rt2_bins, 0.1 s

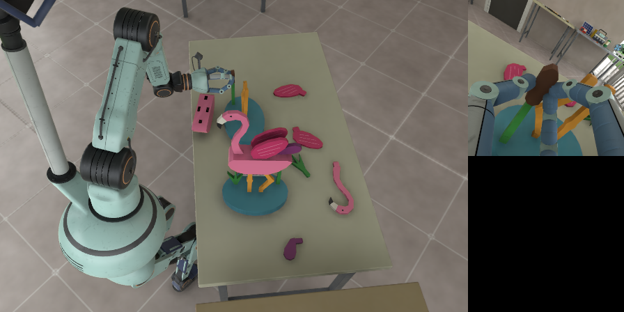R 525 32 187, 78 -62 -9, -62 -78 0, 13, tips 0 -21 146, 6 9 142, -5 9 142. Base. Camera -233 -626 1201, 41 36 -84, 64 -77 -1

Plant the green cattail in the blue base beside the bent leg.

0 128 128 127 128 128 128 255 128 128 128 128 128 128 128 128 128 128 128 128
